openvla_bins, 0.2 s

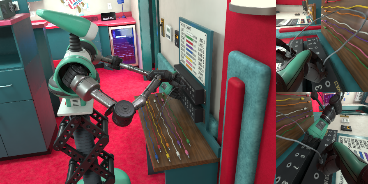R 263 -34 1457, 83 46 31, -12 -40 91, 12, tips 16 28 124, 16 66 126, 7 44 68, -10 40 61, -22 40 55. L 260 32 1587, 83 45 32, -13 -40 91, 11, tips 16 -28 125, 15 -65 125, 7 -45 64, -10 -42 58, -22 -41 52. Base. Camera 1638, -8 -91 -41

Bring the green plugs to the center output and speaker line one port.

128 128 128 128 128 128 32 128 128 128 128 128 128 128 129 128 128 128 129 128 128 129 128 128 128 128 128 128 33 128 128 128 128 127 127 128 127 128 128 128 131 128 129 128 128 128 128
